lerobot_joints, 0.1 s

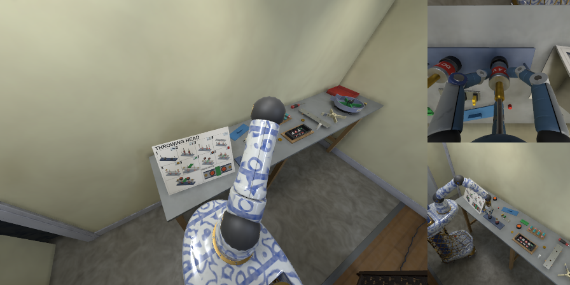R joints 47 46 0 93 0 41 -106, 407 -372 79, 0 0 -100, 51 86 0, 30, tips 0 -22 146, 21 12 146, -20 12 146. Torso joints 580. Base. Camera 10 113 803, 59 -32 -74, -48 -88 0
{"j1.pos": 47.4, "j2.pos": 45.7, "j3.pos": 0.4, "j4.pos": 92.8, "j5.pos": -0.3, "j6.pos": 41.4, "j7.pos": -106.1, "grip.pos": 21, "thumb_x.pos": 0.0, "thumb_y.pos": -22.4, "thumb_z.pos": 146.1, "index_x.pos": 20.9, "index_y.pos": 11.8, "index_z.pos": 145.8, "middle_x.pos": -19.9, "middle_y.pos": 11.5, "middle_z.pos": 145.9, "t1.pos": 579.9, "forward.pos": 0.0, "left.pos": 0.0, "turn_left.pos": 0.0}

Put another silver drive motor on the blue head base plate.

{"j1.pos": 47.4, "j2.pos": 46.2, "j3.pos": 0.5, "j4.pos": 92.9, "j5.pos": -0.4, "j6.pos": 40.8, "j7.pos": -106.2, "grip.pos": 11, "thumb_x.pos": 0.0, "thumb_y.pos": -10.5, "thumb_z.pos": 141.0, "index_x.pos": 5.9, "index_y.pos": 3.1, "index_z.pos": 138.9, "middle_x.pos": -4.6, "middle_y.pos": 2.9, "middle_z.pos": 138.3, "t1.pos": 579.9, "forward.pos": 0.0, "left.pos": -0.1, "turn_left.pos": 0.0}
